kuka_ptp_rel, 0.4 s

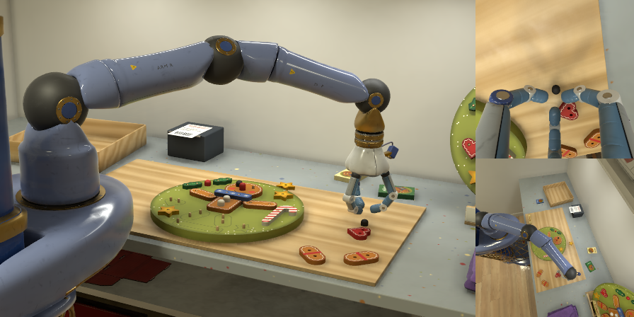R joints 27 77 -47 45 48 72 79, 521 -439 41, -1 0 -100, -76 -65 1, 23, tips 0 -20 133, 17 10 133, -17 10 133. Torso joints 541. Base. Camera -1009 -859 650, 86 41 -30, 43 -90 2

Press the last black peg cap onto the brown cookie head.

PTP_REL {A1 0.93, A2 1.46, A3 0.71, A4 -1.09, A5 0.41, A6 -0.68, A7 -0.12}
